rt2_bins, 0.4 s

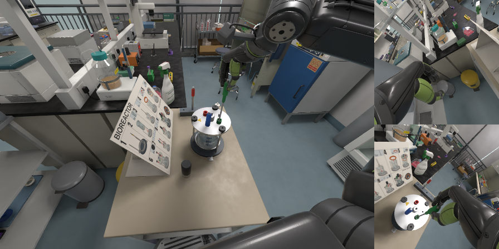R 454 -251 352, 3 0 -100, 100 -1 3, 11, tips 14 34 124, 24 60 125, 6 60 125, -10 43 56, -22 41 51. L 424 386 425, 0 1 -100, -100 0 0, 32, tips 15 -23 124, 21 -71 125, 4 -70 125, -12 -71 121, -27 -72 109. Base. Head -15 46. Camera 100 -20 581, 67 -18 -72, -26 -97 0

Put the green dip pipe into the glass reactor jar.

0 128 127 112 129 128 128 255 128 128 128 128 128 128 128 128 128 128 128 128 128 128 128 128 128 128 128 128 128 170 128 128 128 128 128 128 128 128 128 128 128 128 128 128 128 128 128 128 128 128
